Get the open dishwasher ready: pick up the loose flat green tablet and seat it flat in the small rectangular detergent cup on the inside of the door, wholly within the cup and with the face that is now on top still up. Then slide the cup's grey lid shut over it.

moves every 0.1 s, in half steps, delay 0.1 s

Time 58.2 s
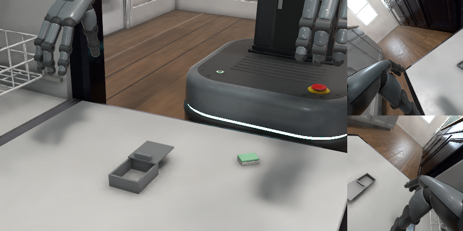C525 R456571466500600501454500411096t517487622i529606624m506607625r482607621e493548569 L552545410501600500546500589096t517513622i529394623m506393625r482393621e617550478

hold
Rm500498500
Rm500481499r501490501
Rm500456486r504458495
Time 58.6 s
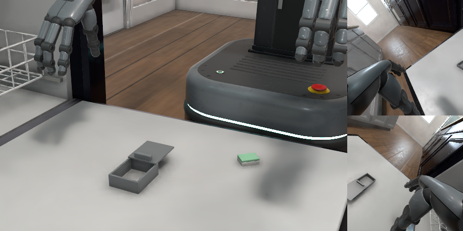C525 R456571466500600501454500411096t517487622i529606624m506605625r482607621e493548569 L552545410501600500546500589096t517513622i529394623m506393625r482393621e617550478

Ri500499500m500445464r505437468
Rm500458457r504448448
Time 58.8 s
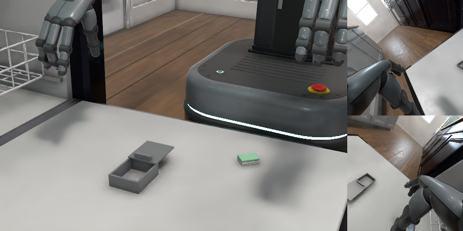C525 R456571466500600501454500411086t517487622i529606624m506574617r485578620e493548569 L552545410501600500546500589096t517513622i529394623m506393625r482393621e617550478

Rm500481469r501476454
hold
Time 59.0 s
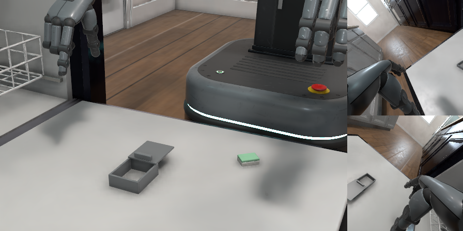C525 R456571466500600501454500411071t517487622i529605624m506546586r487540581e493548569 L552545410501600500546500589096t517513622i529394623m506393625r482393621e617550478

Rm500499494r500500492
Ri500499501m500500495
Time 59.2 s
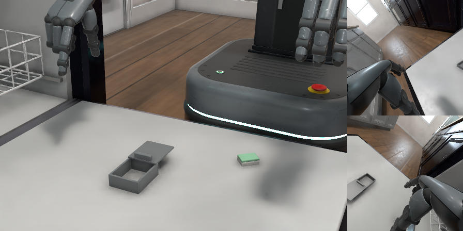C525 R456571466500600501454500411070t517487622i529605624m506544579r487540569e493548569 L552545410501600500546500589096t517513622i529394623m506393625r482393621e617550478

R514502496500498500500t500506502i499489502
R533508491500494500500t500511502i498484502
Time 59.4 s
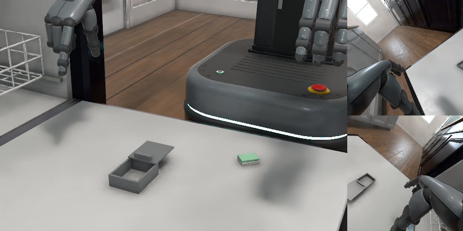C525 R456571466500600501454500411070t517487622i529604624m506544576r487540567e493548569 L552545410501600500546500589096t517513622i529394623m506393625r482393621e617550478

R558516484500490500500t500512501i499486500
R582522479499488498500t500512500i499491499
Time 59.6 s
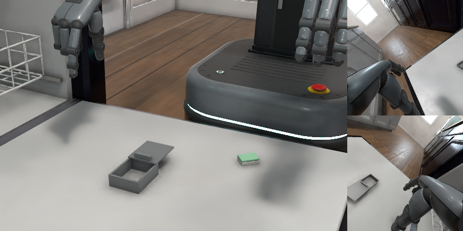C525 R461572465500600501457500410056t517495624i528592626m506544575r487540567e494549569 L552545410501600500546500589096t517513622i529394623m506393625r482393621e617550478

R594524476499486498500t500510500i499491500
R598526474499484498500t500512500i499488500
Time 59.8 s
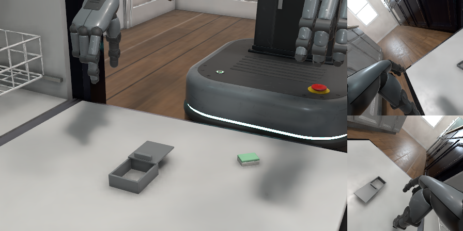C525 R471575463500600500461501408046t517502624i527587625m506544575r487540567e497550569 L552545410501600500546500589096t517513622i529394623m506393625r482393621e617550478

R598528476499484498500t500512500i499489500
R597530477499484498500t500510500i500495500
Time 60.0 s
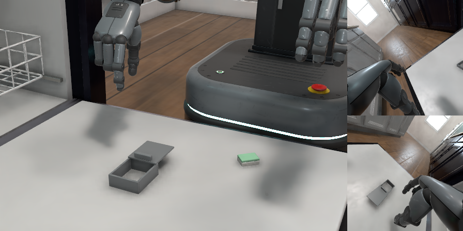C525 R481578460501600500467501406036t517509624i526579625m506544575r487540567e500550569 L552545410501600500546500589096t517513622i529394623m506393625r482393621e617550478

R596530475497484499500t500499500i500498500
R596530475497484499500t500508499i499488498m500500498r500501498
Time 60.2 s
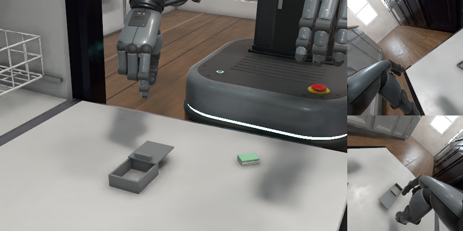C525 R492581457501600500472500404028t517515624i526576625m506544575r487540567e503551568 L552545410501600500546500589096t517513622i529394623m506393625r482393621e617550478

R596532475499484498500t500499500i500498500m500500501r500501500
R596534475499484498500t500504500m500500501
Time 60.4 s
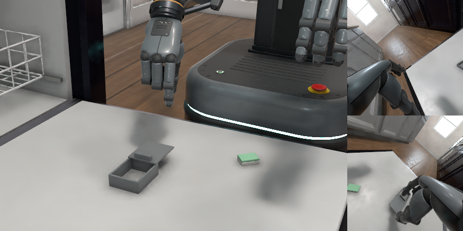C525 R502584455501600500478500402024t517516624i526570624m506544574r487540566e505552567 L552545410501600500546500589096t517513622i529394623m506393625r482393621e617550478

R594538476499484498500m500500501r500500501
R594540476499484498500e501504476
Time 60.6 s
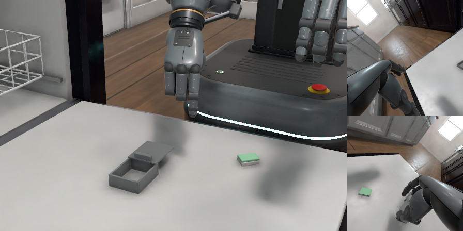C525 R512588452502600500484500401025t517516624i526573625m506544575r487541567e508553565 L552545410501600500546500589096t517513622i529394623m506393625r482393621e617550478

R590546476499484498500e488502472
R586552477499484498500t500501500e492502471
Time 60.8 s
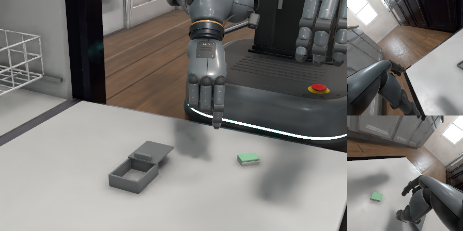C525 R522593449502600500490500401024t517518624i526574625m506544575r487541567e509553562 L552545410501600500546500589096t517513622i529394623m506393625r482393621e617550478

R571554483499488498500e488500470
R549550488499492498500e489500479
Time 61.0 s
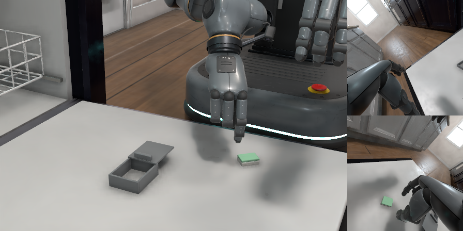C525 R532599447502600500496500400024t517518624i526574625m506544575r487541567e508554559 L552545410501600500546500589096t517513622i529394623m506393625r482393621e617550478

R526538494e495500489
R510524498
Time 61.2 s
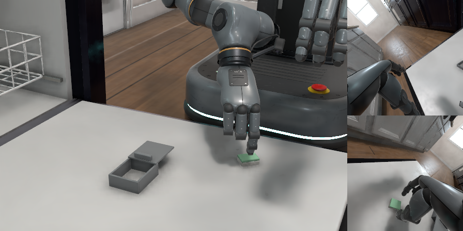C525 R536604446502600500498500400024t517518624i526574625m506544575r487541567e507554556 L552545410501600500546500589096t517513622i529394623m506393625r482393621e617550478

R502512499
hold
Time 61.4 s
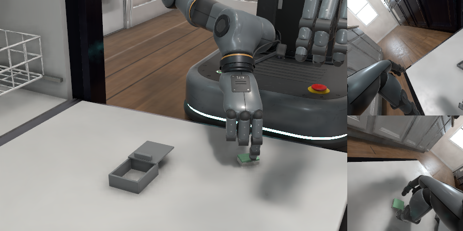C525 R536606446503600500498500400024t517518624i526574625m506544575r487541567e507554555 L552545410501600500546500589096t517513622i529394623m506393625r482393621e617550478

hold
hold
R498504501
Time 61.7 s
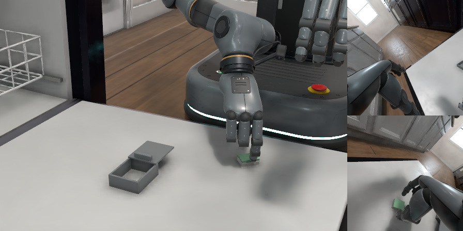C525 R536606446503600500498500400024t517518624i526574625m506544575r487541567e507554555 L552545410501600500546500589096t517513622i529394623m506393625r482393621e617550478

R497508499498498501500
R497510499
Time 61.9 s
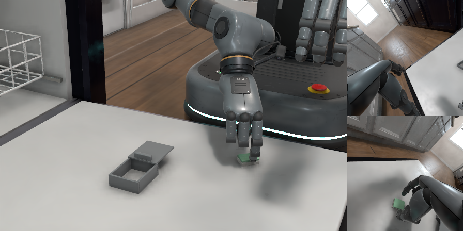C525 R536607446503600499498499400024t517518624i526574625m506544575r487541567e507554555 L552545410501600500546500589096t517513622i529394623m506393625r482393621e617550478

R498510501
R498510501
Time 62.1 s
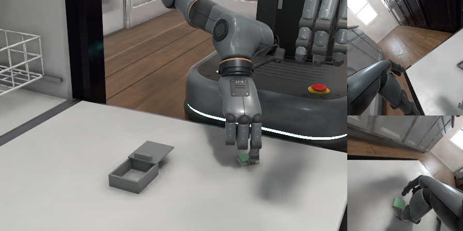C525 R536608446502600499499499400024t517518624i526574625m506544575r487541567e507554555 L552545410501600500546500589096t517513622i529394623m506393625r482393621e617550478

R498512501
R500512500
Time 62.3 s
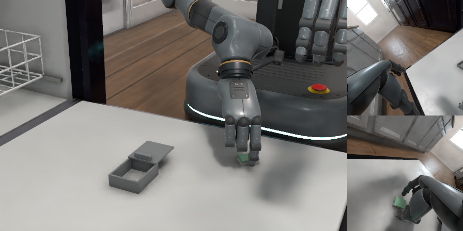C525 R536609446503600499499499400024t517518624i526574625m506544575r487541567e507554555 L552545410501600500546500589096t517513622i529394623m506393625r482393621e617550478

R502510499
R502510499
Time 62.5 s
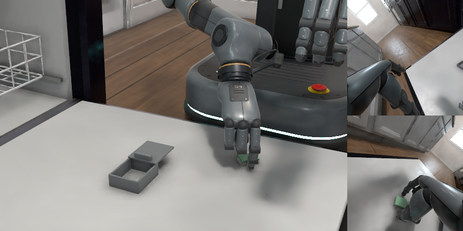C525 R536610446503600499499499400024t517518624i526574625m506544575r487541567e507554555 L552545410501600500546500589096t517513622i529394623m506393625r482393621e617550478

R500512500
R498500501
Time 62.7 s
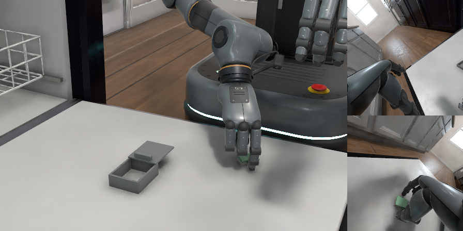C525 R536611446503600499499499400024t517518624i526573625m506544575r487541567e507554555 L552545410501600500546500589096t517513622i529394623m506393625r482393621e617550478

Ri500501500
hold
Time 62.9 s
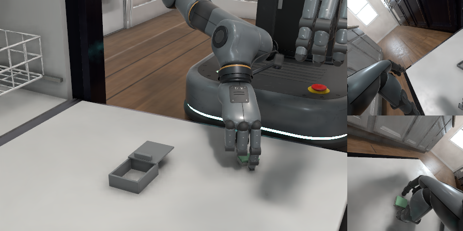C525 R536611446503600499499499400024t517518624i526574625m506544575r487541567e507554555 L552545410501600500546500589096t517513622i529394623m506393625r482393621e617550478

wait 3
R503498501t500504500i500497500
R503498503t500505500i500495500
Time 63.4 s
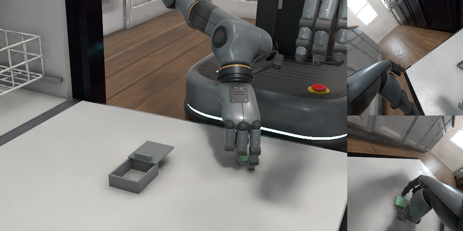C525 R536611446503600499499499400024t517518624i526574625m506544575r487541567e507554555 L552545410501600500546500589096t517513622i529394623m506393625r482393621e617550478

Rt500505500
R500498500t500505500i500495500
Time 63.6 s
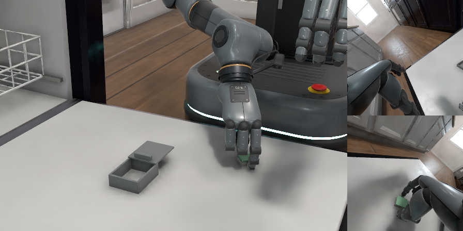C525 R536611446503600499499499400020t517521624i526572625m506544575r487541567e507554555 L552545410501600500546500589096t517513622i529394623m506393625r482393621e617550478

Rt500504500i500495500
Rt500505500i500495500
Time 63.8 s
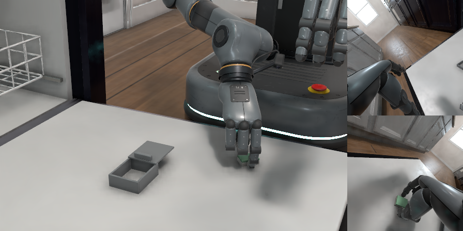C525 R536610446503600499499499400016t517524624i526569625m506544575r487541567e508554556 L552545410501600500546500589096t517513622i529394623m506393625r482393621e617550478

Rt500505500i500495500
R500496500t500501500i500499500
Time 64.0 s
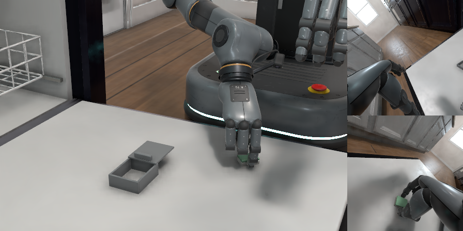C525 R536610446503600499499499400012t517526624i525566625m506544575r487541567e507554556 L552545410501600500546500589096t517513622i529394623m506393625r482393621e617550478

R497484499t500504499i499495499m500500499r500500499
R488468498t501508498i499491497m500500497r500500497
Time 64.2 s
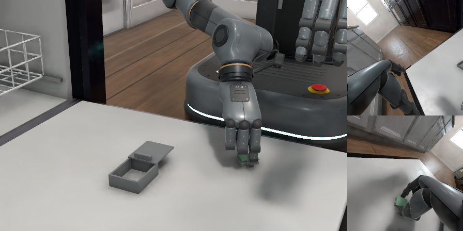C525 R536610446502600499499499400011t517527624i525566625m506544575r487541567e507554556 L552545410501600500546500589096t517513622i529394623m506393625r482393621e617550478

R468454492500498500500t501510497i499489496
R446448484502496499500m500500497r500500497
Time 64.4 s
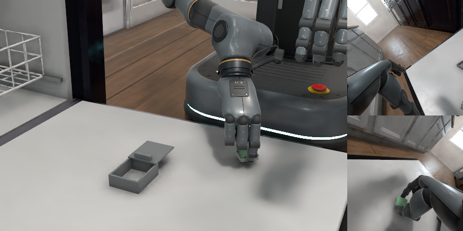C525 R535607446502600499499499400010t516527624i525565625m506544574r487541566e507553556 L552545410501600500546500589096t517513622i529394623m506393625r482393621e617550478

R426456479502496499500t502512497i499489497m500500497r500500497
R412466476500496500500m500500497r500500497
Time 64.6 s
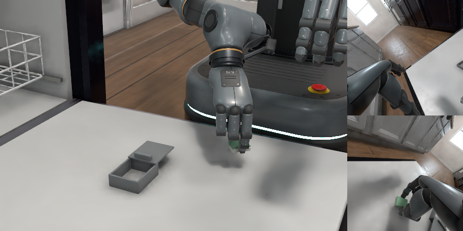C525 R530601444503600499500499400010t516527623i525564624m506544572r487541564e503553555 L552545410501600500546500589096t517513622i529394623m506393625r482393621e617550478

R405476475500494500500m500500497r500500497
R404486473500494500500
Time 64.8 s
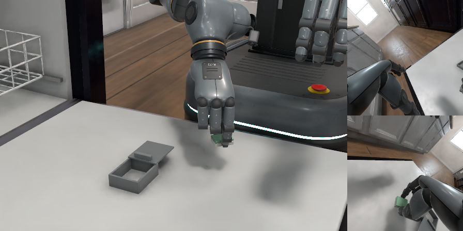C525 R520598442503600499502499400010t516528623i525564625m506544570r487541562e497552553 L552545410501600500546500589096t517513622i529394623m506393625r482393621e617550478

R403494471500496500500m500500497r500501497
R402502472500496500500
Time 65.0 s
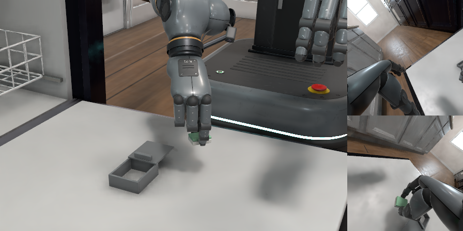C525 R510596439503600499504499400010t516528623i525564625m506544568r487541560e491549551 L552545410501600500546500589096t517513622i529394623m506393625r482393621e617550478

R402514474500496500500
R409524473498496501500m500500497r500501498
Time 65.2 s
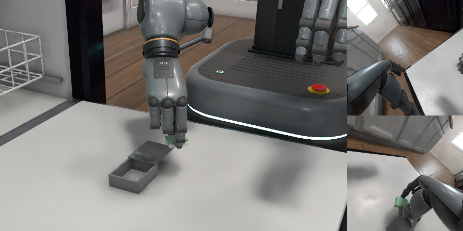C525 R499596436503600500506499400010t516528623i525564625m506544567r487541558e485547549 L552545410501600500546500589096t517513622i529394623m506393625r482393621e617550478

R429530480498496501500
R452532488
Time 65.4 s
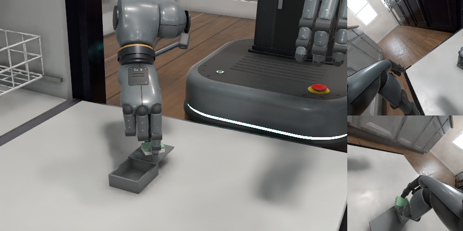C525 R489599433503600499507499400010t516528623i525564625m506544566r487542558e481545546 L552545410501600500546500589096t517513622i529394623m506393625r482393621e617550478

R476526495
R492516497500500500500
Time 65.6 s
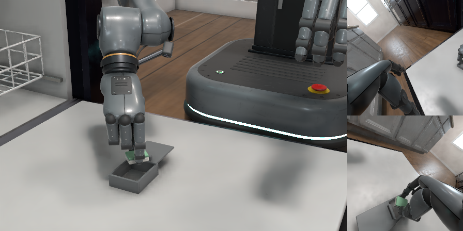C525 R484602431503600499508499400010t516528623i525564625m506544564r486542556e479543544 L552545410501600500546500589096t517513622i529394623m506393625r482393621e617550478

hold
R500502500
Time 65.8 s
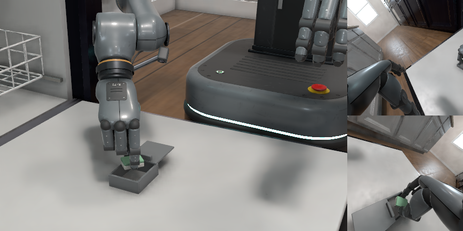C525 R483604431503600499508499400010t516528623i525564625m506544564r486542556e479543543 L552545410501600500546500589096t517513622i529394623m506393625r482393621e617550478

hold
hold
R502502499t504511498m500501500
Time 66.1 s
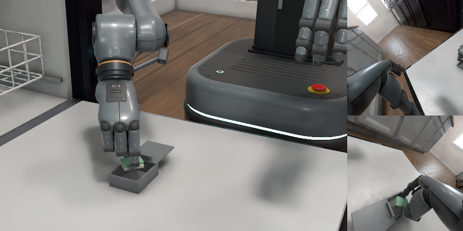C525 R483604431503600499508499400010t516528623i525564625m506544564r486542556e479543543 L552545410501600500546500589096t517513622i529394623m506393625r482393621e617550478

R502508499
R502510499
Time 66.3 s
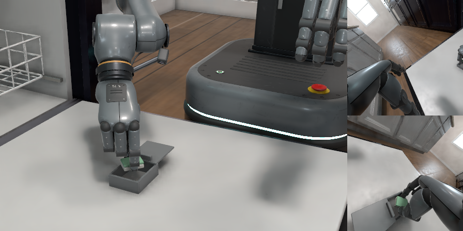C525 R483604431503600499508499400010t516528623i525564625m506544564r486542556e479543543 L552545410501600500546500589096t517513622i529394623m506393625r482393621e617550478

R502510499
R500510500
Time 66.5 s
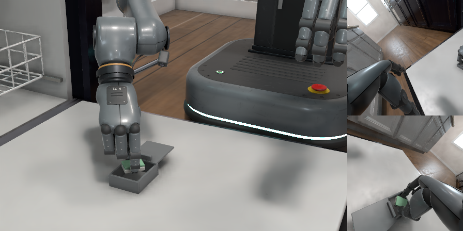C525 R483606431503600499508499400010t517527624i525564625m506545564r486542556e479544543 L552545410501600500546500589096t517513622i529394623m506393625r482393621e617550478

R500512500
R500512500
